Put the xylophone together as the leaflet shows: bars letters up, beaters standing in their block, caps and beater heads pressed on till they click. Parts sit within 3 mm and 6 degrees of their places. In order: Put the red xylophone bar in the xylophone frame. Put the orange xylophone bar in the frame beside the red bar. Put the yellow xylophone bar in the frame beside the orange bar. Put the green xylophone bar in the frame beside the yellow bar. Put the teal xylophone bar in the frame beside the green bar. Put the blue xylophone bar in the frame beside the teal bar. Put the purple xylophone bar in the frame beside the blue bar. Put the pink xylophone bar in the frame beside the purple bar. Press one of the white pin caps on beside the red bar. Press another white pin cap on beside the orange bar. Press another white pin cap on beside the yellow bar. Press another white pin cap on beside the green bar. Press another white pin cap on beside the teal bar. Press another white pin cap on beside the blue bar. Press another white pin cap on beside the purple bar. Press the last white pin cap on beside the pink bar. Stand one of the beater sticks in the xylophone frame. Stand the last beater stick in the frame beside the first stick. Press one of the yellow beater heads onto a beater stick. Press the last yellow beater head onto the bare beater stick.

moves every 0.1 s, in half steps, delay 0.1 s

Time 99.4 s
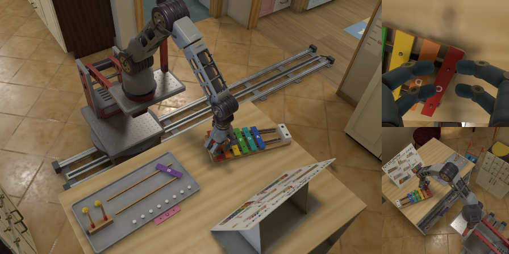C548 R521785469500600501428501431026t518479630i518521630m482521630r482479631e477662526

R383500454500464502500
R381500453500464502500
R381500455500468502500
R385504456500472502500
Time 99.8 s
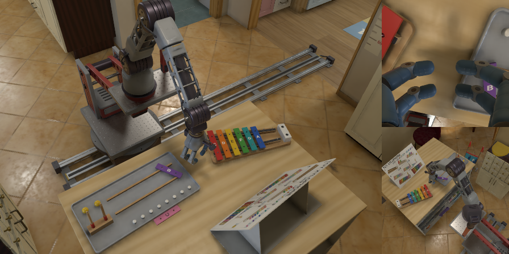C548 R499785460500600501445501416026t518479630i518521630m482521630r482479631e465660522

R391506459500478502500
R412512466500484502500
R439516475
R469512488498498500500
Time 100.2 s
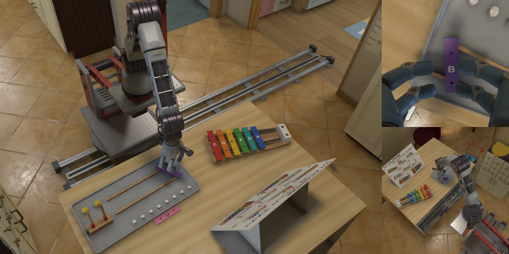C548 R480787453499600501456501410026t518479630i518521630m482521630r482479631e457660517

R490504497
hold
hold
R500510502
